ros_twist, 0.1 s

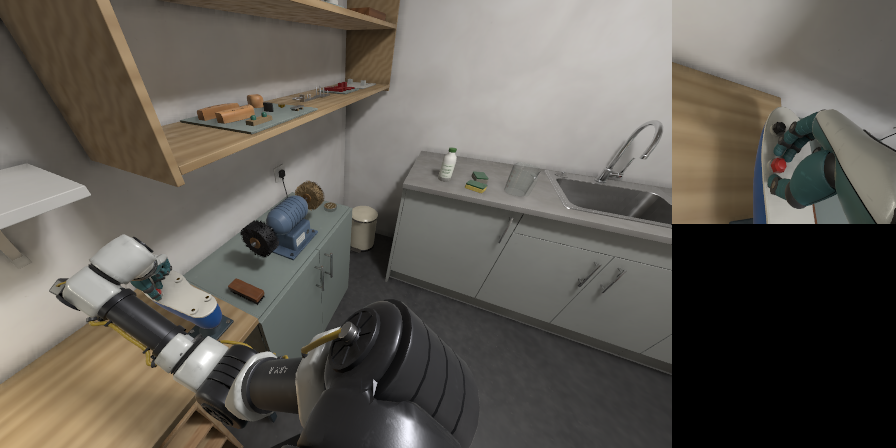R 610 -263 1025, 0 0 -100, 87 -49 1, 22, tips 15 28 124, 23 65 125, 7 66 126, -10 40 63, -22 40 58. Base. Camera 29 -83 1535, 31 -74 -60, -92 -39 1

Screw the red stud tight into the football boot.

twist: {linear: {x: 0.004, y: 0.003, z: -0.003}, angular: {x: 0.01, y: 0.03, z: 2.07}}
gripper: {position: 0.022}
thumb: {thumb_x: 0.000, thumb_y: 0.000, thumb_z: 0.000}
index: {index_x: 0.000, index_y: 0.000, index_z: 0.000}
middle: {middle_x: 0.000, middle_y: 0.000, middle_z: 0.000}
ring: {ring_x: 0.000, ring_y: 0.000, ring_z: 0.013}
little: {little_x: 0.000, little_y: 0.000, little_z: 0.000}
cmd_vel: {linear: {x: 0.000, y: 0.000}, angular: {z: 0.00}}
